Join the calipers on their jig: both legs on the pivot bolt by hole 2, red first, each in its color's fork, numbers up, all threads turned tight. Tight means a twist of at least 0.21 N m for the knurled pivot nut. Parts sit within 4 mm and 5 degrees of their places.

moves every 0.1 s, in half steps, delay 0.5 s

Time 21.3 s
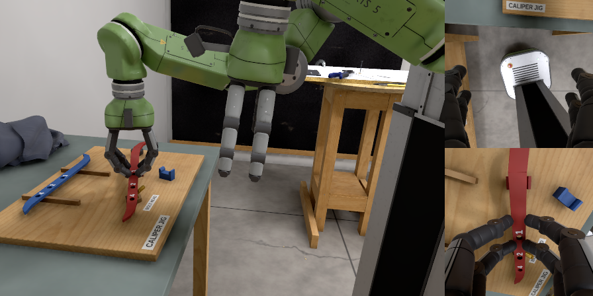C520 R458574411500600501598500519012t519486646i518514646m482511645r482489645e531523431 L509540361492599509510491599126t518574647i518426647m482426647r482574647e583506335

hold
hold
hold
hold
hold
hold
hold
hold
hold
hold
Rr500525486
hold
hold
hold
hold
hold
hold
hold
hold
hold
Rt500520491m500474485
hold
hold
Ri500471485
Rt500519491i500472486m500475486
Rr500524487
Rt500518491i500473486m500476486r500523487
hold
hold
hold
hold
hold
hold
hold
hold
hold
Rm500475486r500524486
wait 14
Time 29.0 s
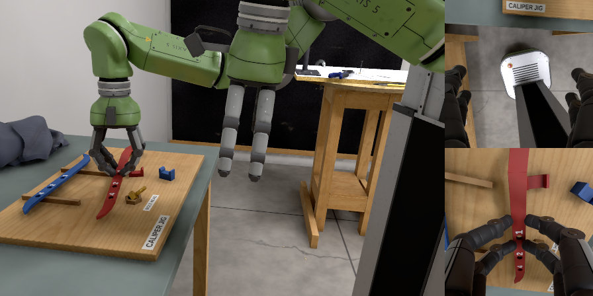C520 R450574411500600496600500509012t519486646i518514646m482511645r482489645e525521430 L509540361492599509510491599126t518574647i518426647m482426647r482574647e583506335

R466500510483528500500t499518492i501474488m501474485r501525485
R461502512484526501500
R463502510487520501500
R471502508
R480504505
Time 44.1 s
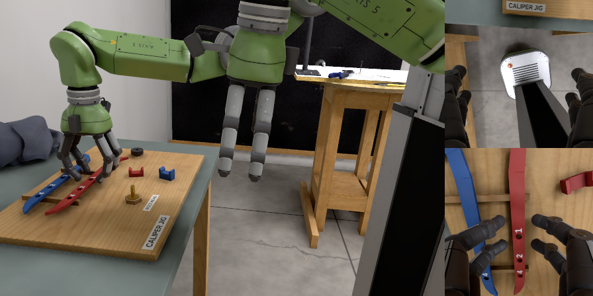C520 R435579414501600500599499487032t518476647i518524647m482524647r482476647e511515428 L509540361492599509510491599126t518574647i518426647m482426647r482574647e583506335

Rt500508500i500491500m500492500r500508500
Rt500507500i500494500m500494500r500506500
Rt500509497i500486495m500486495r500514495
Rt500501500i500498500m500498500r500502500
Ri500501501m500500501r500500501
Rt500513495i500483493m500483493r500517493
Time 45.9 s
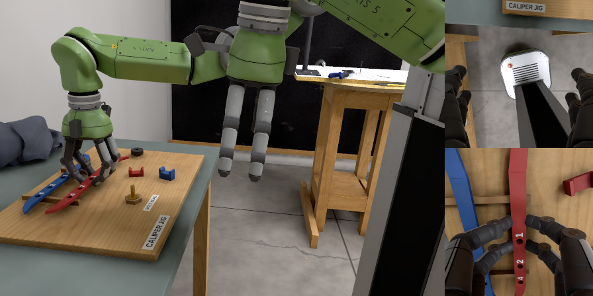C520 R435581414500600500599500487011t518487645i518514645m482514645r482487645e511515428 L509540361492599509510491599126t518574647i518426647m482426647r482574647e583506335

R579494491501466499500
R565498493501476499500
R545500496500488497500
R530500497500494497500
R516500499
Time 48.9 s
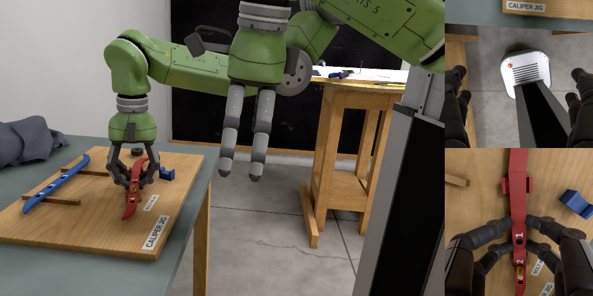C520 R458581411497600500598503518011t518487645i518514645m482514645r482487645e534524431 L509540361492599509510491599126t518574647i518426647m482426647r482574647e583506335

R501500501t500498499i500503499m500502499r500498499
Rt500498499m500502499
Rt500499500i500501500
Rt500498501i500502501m500503501r500497501
Rt500497501i500503501r500497501
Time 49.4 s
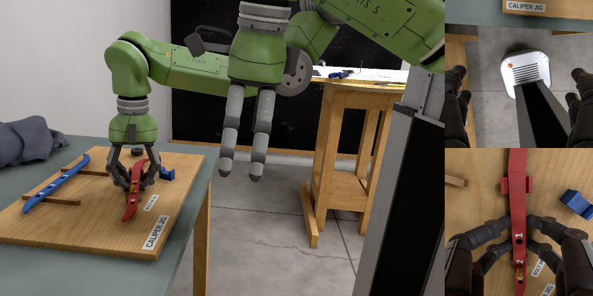C520 R458581411497600500598503518016t518484645i518516646m482516646r482484646e534524431 L509540361492599509510491599126t518574647i518426647m482426647r482574647e583506335

Rt500497501m500503501r500497501
Rt500498501i500502501m500502501r500497501
hold
Rt500499501
R503496500
R503484500
R499470501t500498500i500502500m500502500r500498500
R482454504500504500500
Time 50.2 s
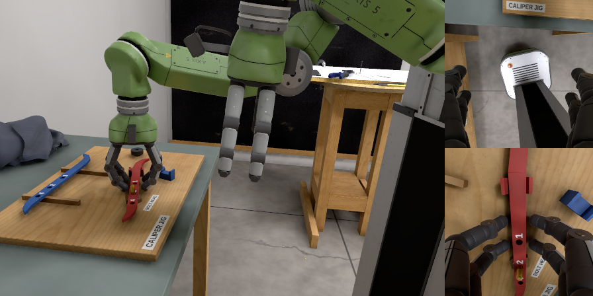C520 R458582411497600500598503518026t518479646i518521646m482521646r482479646e534524431 L509540361492599509510491599126t518574647i518426647m482426647r482574647e583506335

R459446509499508499500
R433462514500516497500
R412482517500526497500
R403494520500530497500
R405500519500528497500
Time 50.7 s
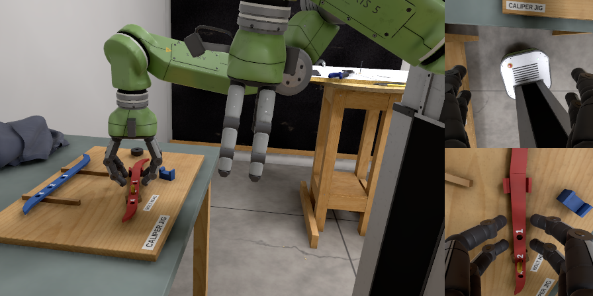C520 R457577411497600500598503518029t518477647i518523647m482522646r482477647e534523431 L509540361492599509510491599126t518574647i518426647m482426647r482574647e583506335

R417504518500522500500
R432504515501516501500
R450504511500510503500
R467502506
R486500502
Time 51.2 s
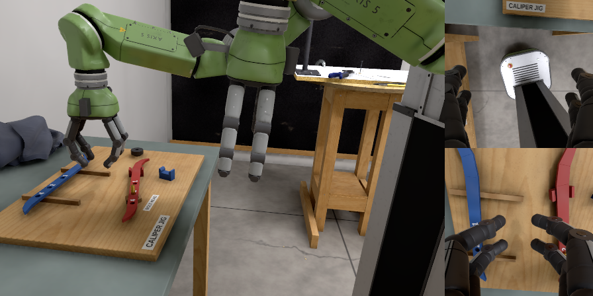C520 R436571416500600500600500498031t518476647i518524647m482524646r482476647e514515430 L509540361492599509510491599126t518574647i518426647m482426647r482574647e583506335

hold
R503500500
hold
R503502500
R503512500
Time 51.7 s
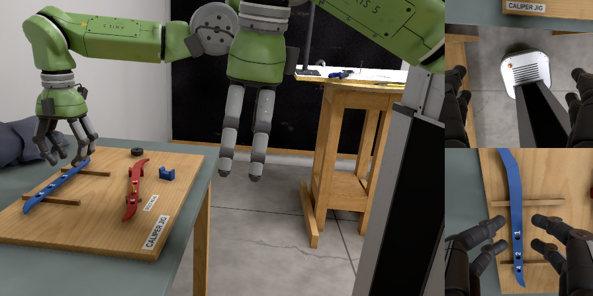C520 R421572419501600500599499487031t518476647i518524647m482524646r482476647e497505429 L509540361492599509510491599126t518574647i518426647m482426647r482574647e583506335

R503522500501500499500
R501528501
R500528500
R503524500
R503516500
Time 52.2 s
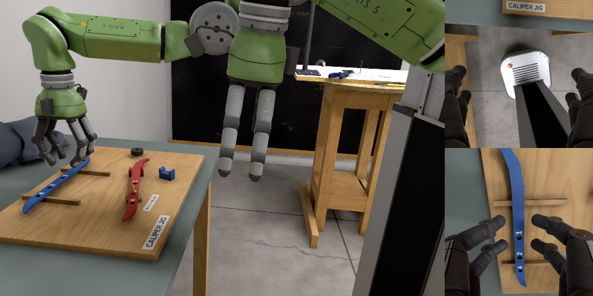C520 R421573419500600500599500487031t518476647i518524647m482524646r482476647e497505429 L509540361492599509510491599126t518574647i518426647m482426647r482574647e583506335

hold
hold
hold
Rt500503500i500497500m500498500r500503500
Rt500508500i500491500m500492500r500508500
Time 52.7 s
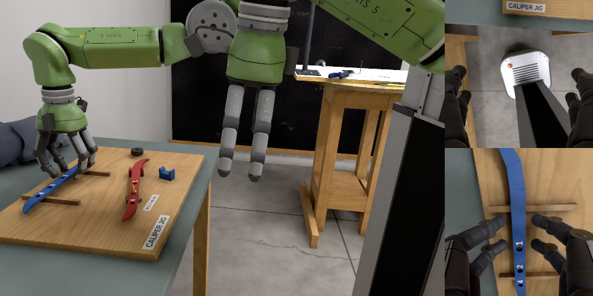C520 R421580419501600500599499487031t518476647i518524647m482524646r482476647e496504429 L509540361492599509510491599126t518574647i518426647m482426647r482574647e583506335

Rt500504500i500497500m500497500r500503500
Rt500510497i500485495m500485495r500515495
Rt500502500i500498500m500498500r500502500
Rt500504501i500496501m500497501r500503501
Rt500509497i500488496m500488496r500513496
Rt500522488i500468482m500468482r500532482
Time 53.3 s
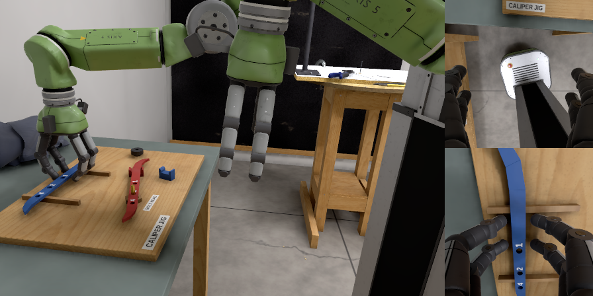C520 R421581419501600500599499487026t518479647i518521647m482522647r482479647e496504429 L509540361492599509510491599126t518574647i518426647m482426647r482574647e583506335

Rt500530480i500457469m500458470r500542470
Rt500527484i500461474m500462475r500538475
Rt500527484i500460473m500461474r500538474
Rt500529482i500458470m500458471r500541471
Ri500457469m500458470r500541470
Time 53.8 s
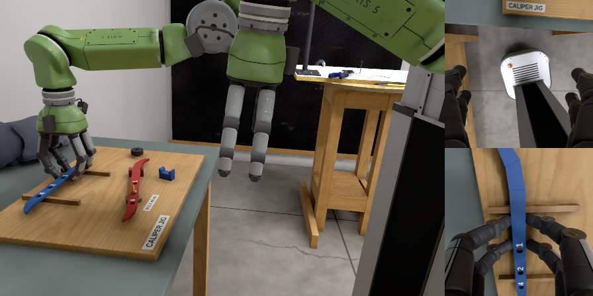C520 R421580419501600500599499487014t518485647i518515647m482516646r482485646e496504429 L509540361492599509510491599126t518574647i518426647m482426647r482574647e583506335

R503496500
R503486500
R506474500
R524458496500504500500
R548450496500508500500
R574462494500514500500
R591478491500518500500
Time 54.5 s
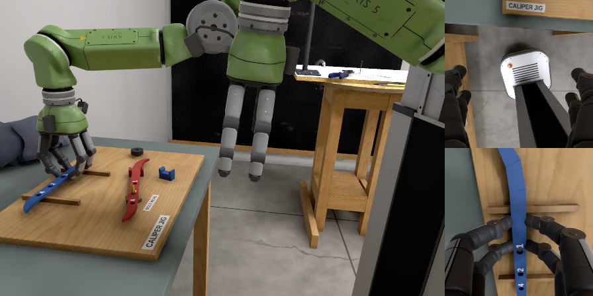C520 R421580419501600500599499487011t518487645i518514645m482514645r482487645e496504429 L509540361492599509510491599126t518574647i518426647m482426647r482574647e583506335

R598492490500522500500
R599498489500524497500
R599500489500524497500
R598502490500522497500
R587502492500516497500i500457468
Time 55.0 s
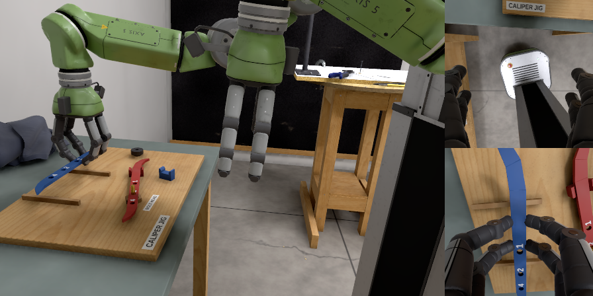C520 R432570418500600500598500479011t518487645i518514645m482514645r482487645e507511430 L509540361492599509510491599126t518574647i518426647m482426647r482574647e583506335

R571500493500510497500
R553500494500506497500
R534500495
R517500498
R506500500500500500500
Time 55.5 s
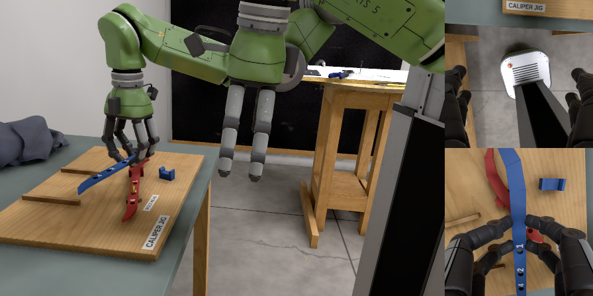C520 R458570415500600500592500460011t518487645i518514645m482514645r482487645e530522432 L509540361492599510510491599126t518574647i518426647m482426647r482574647e583506335

hold
hold
R501506501
R501512501499502499500
R503516500
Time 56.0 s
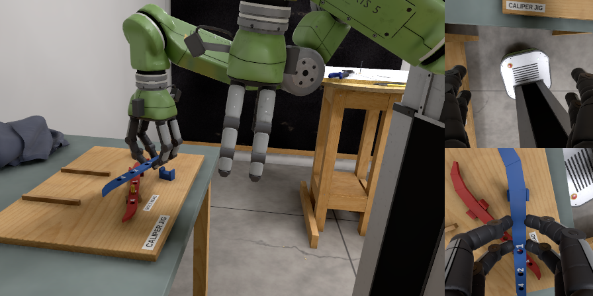C520 R468570414500600500590500457011t518487645i518514645m482514645r482487645e540524433 L509540361492599509510491599126t518574647i518426647m482426647r482574647e583506335

R501516499
R500514500
R503512500
R503512500
R503510500
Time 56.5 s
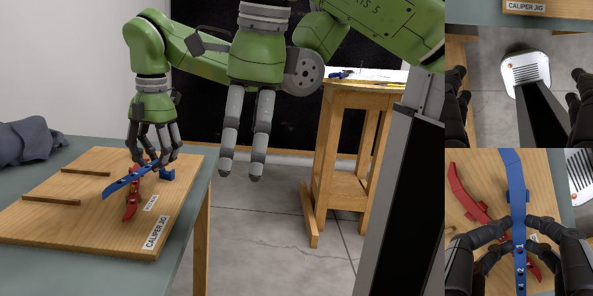C520 R468572414501600500590499456011t518487645i518514645m482514645r482487645e541524433 L509540361492599509510491599126t518574647i518426647m482426647r482574647e583506335

hold
R501500501
hold
hold
R503508500501500504500
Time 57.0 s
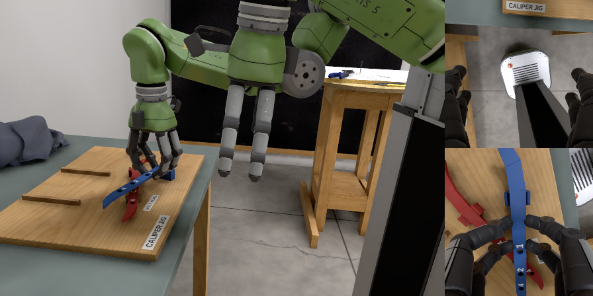C520 R468576414501600500590499456011t518487645i518514645m482514645r482487645e541525434 L509540361492599509510491599126t518574647i518426647m482426647r482574647e583506335

R506516500504500507500
R506516500503500506500
R503512500t500523488i500465478m500465479r500533480
R500508500t500508497i500486495m500487495r500512495
Rt500499500i500500501m500500501r500500501
R503502500t500499500i500501500m500501500r500499500
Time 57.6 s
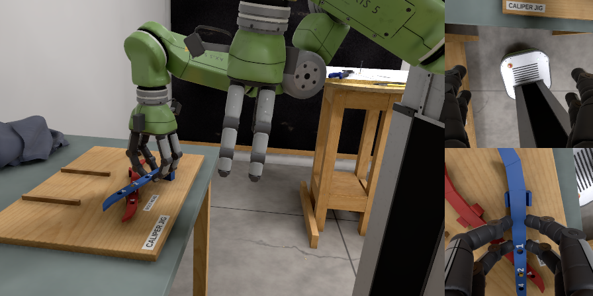C520 R468578414499600501590501456011t518487645i518514645m482514645r482487645e542525434 L509540361492599509510491599126t518574647i518426647m482426647r482574647e583506335

Rt500499500i500502500m500502500r500499500
Rr500500499
Rt500500499
hold
Ri500500499
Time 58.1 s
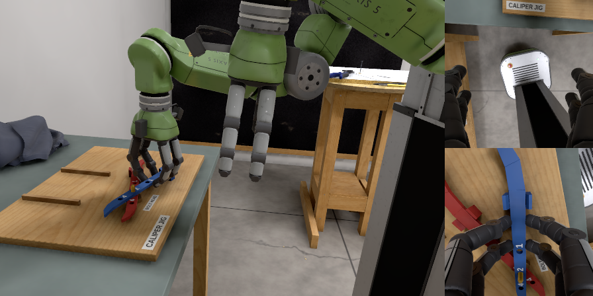C520 R468580414497600501590503456014t518485646i518515646m482515646r482485646e543526434 L509540361492599509510491599126t518574647i518426647m482426647r482574647e583506335

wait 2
R500482500t500493500i500507500m500506500r500493500
R498466504500498500500t500487501i500511501m500510501r500487501
R488458528500492500500m500510501
R474458554500484497500t500494501
R463472577500470497500i500503501r500497501
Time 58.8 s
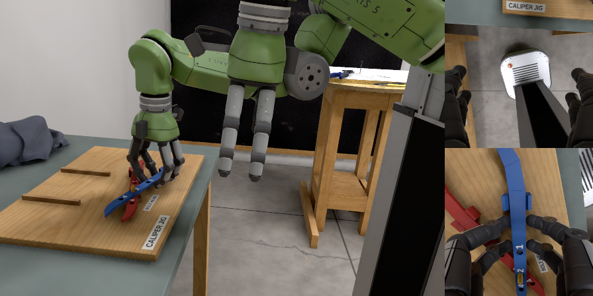C520 R468580414498600501590503456017t518483645i518517645m482517646r482484645e544526434 L509540361492599509510491599126t518574647i518426647m482426647r482574647e583506335

R454486591500460497500m500502500
R451498593500456497500
R452504592500456497500
R458506584500464500500
R465506571501474501500
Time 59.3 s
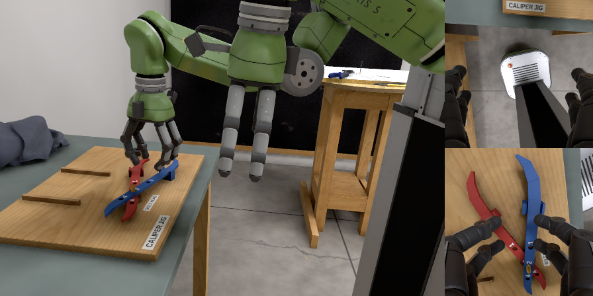C520 R464571422498600501593502464040t518471646i518527646m482527646r482472646e541524434 L509540361492599510510491599126t518574647i518426647m482426647r482574647e583506335

R477506552501486501500
R486506532
R494502517
hold
R501498499
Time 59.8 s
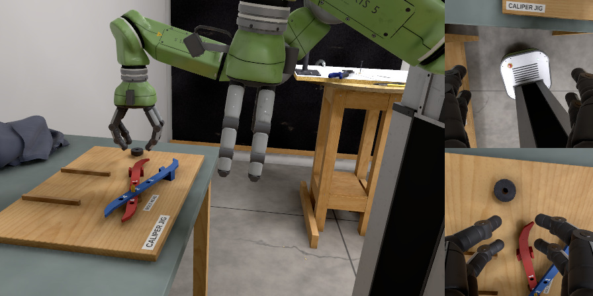C520 R452572446501600499600499500041t518471646i518528647m482528646r482471647e528520439 L509540361492599509510491599126t518574647i518426647m482426647r482574647e583506335

hold
hold
hold
R501512499500498500500
R501524499
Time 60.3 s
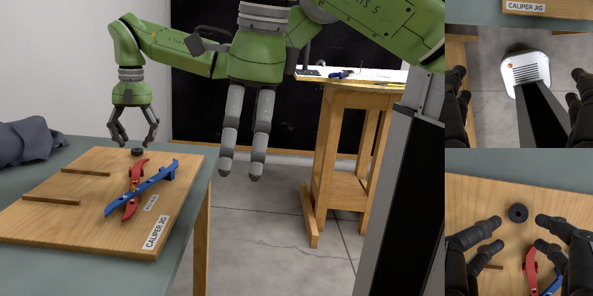C520 R449573452500600500600500504041t518471646i518528647m482528646r482471647e524519442 L509540361492599509510491599126t518574647i518426647m482426647r482574647e583506335

R503530500
R503528500501500501500
R501522499
R501514499
R503508500
R503502500
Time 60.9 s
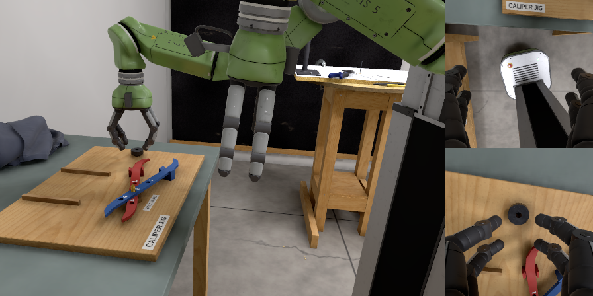C520 R449576452501600500600499505041t518471646i518528647m482528646r482471647e524520442 L509540361492599509510491599126t518574647i518426647m482426647r482574647e583506335

hold
Rt500501501i500497500m500498500r500503500
Rt500507501i500491500m500492500r500509500
Rt500511500i500488500m500488500r500512500
Rt500507500i500496500m500495500r500505500
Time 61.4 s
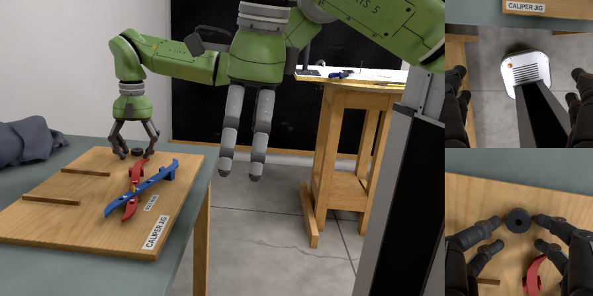C520 R449581452500600500600500505041t518471646i518528647m482528646r482471647e525521442 L509540361492599509510491599126t518574647i518426647m482426647r482574647e583506335

Rt500510497i500485495m500486496r500514495
Rt501522490i500467483m500471485r500530484
Rt501533482i500453470m500458473r500543472
Rt500533482m500468478r500532478
Rt500533482i500454471m500472482r500528482
Rt500532484i500455473m500473484r500526484
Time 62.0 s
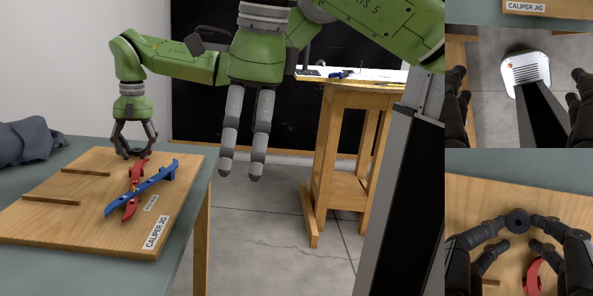C520 R449581452500600500600500505027t518479647i518521647m482520647r482481647e525521442 L509540361492599509510491599126t518574647i518426647m482426647r482574647e583506335

Rt500531484i500456473m500474484
Rt500530484i500457474m500474484r500525484
Rt500529486i500458476m500475485r500524485
R501496499t500528486i500459477m500477486r500522486
R501486499t500527487i500460478r500522487
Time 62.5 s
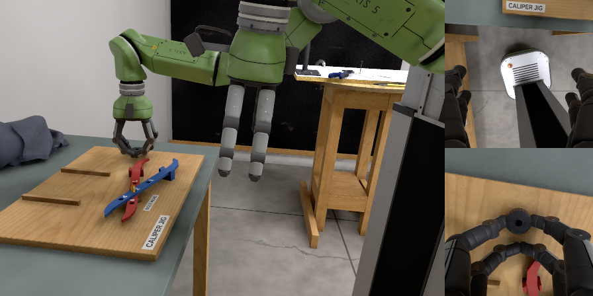C520 R449581452500600500600500505022t518481646i518519646m482506640r482496640e525521442 L509540361492599509510491599126t518574647i518426647m482426647r482574647e583506335

R503474497m500478487
R506460486500494500500i501461479r500521487
R509450469500482500500
R518460447500458500500
R526476431500438500500
R529488431501426499500t499526488i501462480m500479488r500520488
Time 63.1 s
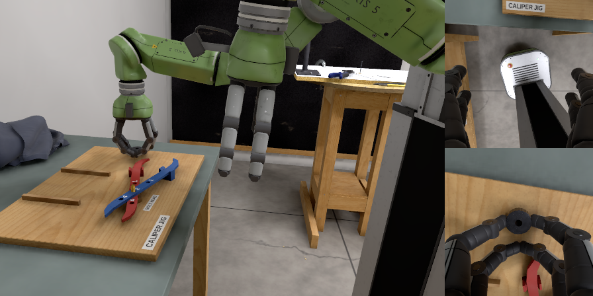C520 R449580452500600500600500505023t519481646i518519646m482506641r482496641e525520442 L509540361492599509510491599126t518574647i518426647m482426647r482574647e583506335

R526494440500420497500
R521498450499418499500
R520500457497418500500
R518500461497418500500
R518500464500418500500
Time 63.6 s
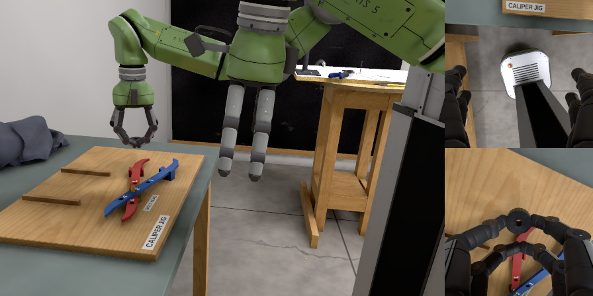C520 R452571442499600501594500533023t519481646i518520646m482506641r482496641e529520438 L509540361492599509510491599126t518574647i518426647m482426647r482574647e583506335

R517498462500420500500
R515500461500420500500
R512502461500420500500
R511500456497418500500
R511502448499418499500
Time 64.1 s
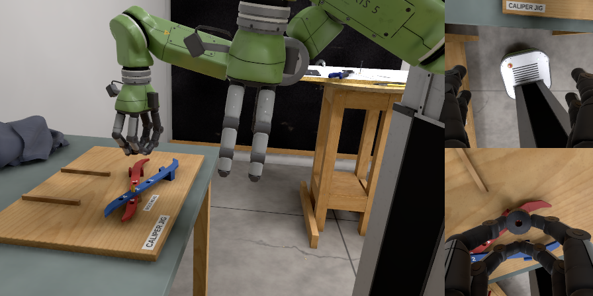C520 R458570428500600500545500589023t518481646i518520646m482506641r482496641e534519435 L509540361492599509510491599126t518574647i518426647m482426647r482574647e583506335

R509502442500422500500
R509502442499440501500
R510502447499460501500
R510502458500478500500
R506500472
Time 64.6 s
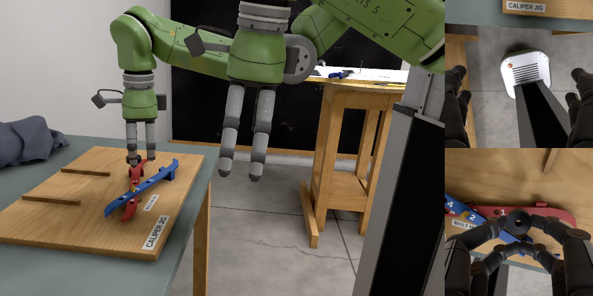C520 R461571417500600500470500595023t518481646i518520646m482506641r482496641e536518433 L509540361492599509510491599126t518574647i518426647m482426647r482574647e583506335

R505500487497498500500
hold
R501498501
hold
hold
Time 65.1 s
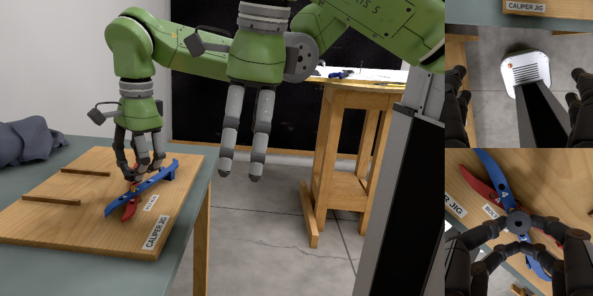C520 R463572402499600501429499570023t518481646i518520646m482506642r482496641e535517429 L509540361492599509510491599126t518574647i518426647m482426647r482574647e583506335

hold
R500500500503502500500
R500504500
R503508500
R504510502
R503510500
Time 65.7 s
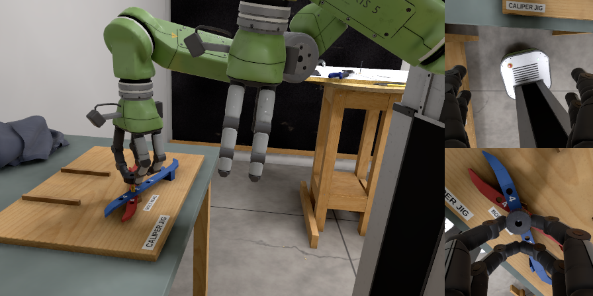C520 R463572401500600500428500569023t518481646i518520646m482506641r482496641e535517429 L509540361492599509510491599126t518574647i518426647m482426647r482574647e583506335

R501510501
R501508501
hold
R503500500
hold
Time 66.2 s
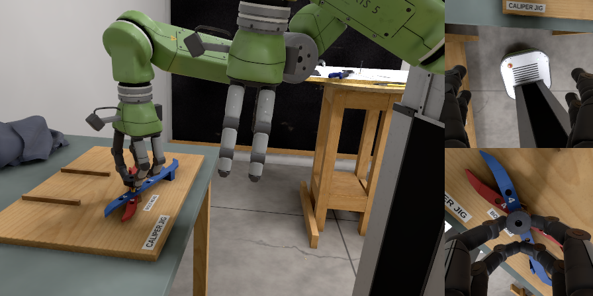C520 R463573400500600501428499570023t518481646i518520646m482506641r482496641e535517429 L509540361492599509510491599126t518574647i518426647m482426647r482574647e583506335

hold
R506500495500550500500
R509500489500600500500
R507498485500618500500
R503500483500618500500
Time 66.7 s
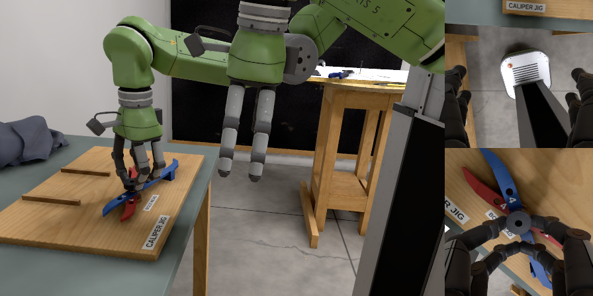C520 R463575400500600501429499570023t517481646i518520646m482506641r482496641e535517429 L509540361492599509510491599126t518574647i518426647m482426647r482574647e583506335

R499500484500620500500
R496500484500620500500
R492500486501620501500
R489500488501620501500
R487498493500618500500
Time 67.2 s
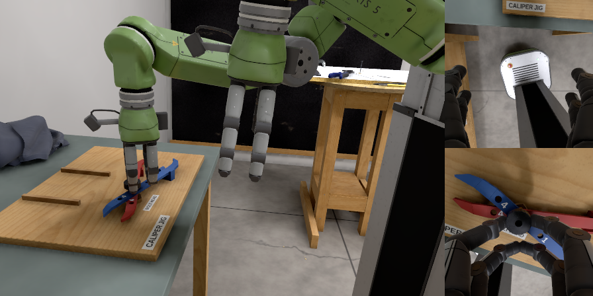C520 R464575399500600501468499595023t517481646i518520646m482506641r482496641e535519428 L509540361492599509510491599126t518574647i518426647m482426647r482574647e583506335

R486498494499618501500
R484500498499620501500t501525488i499462480m500480488
R486498502500620500500i499462480
R486498505500620500500i499462480
R487500510500620500500t501526488i499462480m500479488
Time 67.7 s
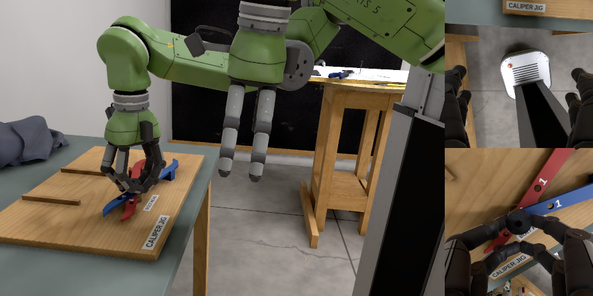C520 R463575394500600501579499562023t517481646i518520646m482506641r482496641e532520426 L509540361492599509510491599126t518574647i518426647m482426647r482574647e583506335

R490500512500618500500
R493500515501618501500
R497498517501618501500
R500498517500620500500
R504500518500620500500
